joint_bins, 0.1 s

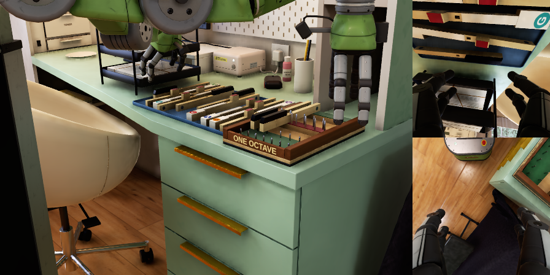R joints -32 30 38 40 127 139 68, 553 94 176, 0 0 -100, 0 100 0, 126, tips 18 -74 147, 18 74 147, -18 74 147, -18 -74 147. L joints 84 -11 53 63 13 -103 1, 50 696 94, -30 35 -89, -60 -79 -11, 96, tips 18 55 146, 18 -57 146, -18 -56 147, -18 56 146. Torso joints 686. Base. Camera 472 -701 407, -19 92 -35, 98 19 -3

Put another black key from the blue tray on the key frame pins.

128 128 128 128 128 128 128 255 128 128 128 128 128 128 128 128 128 128 128 128 128 128 126 128 126 131 127 194 128 128 128 128 128 128 128 128 128 128 128 128 128 128 128 128
